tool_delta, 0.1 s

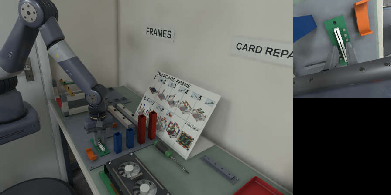R -180 518 663, 0 100 0, -82 0 -57, 20. Base. Camera 547, 2 41 91, 100 -5 0

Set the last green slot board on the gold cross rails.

R500500507
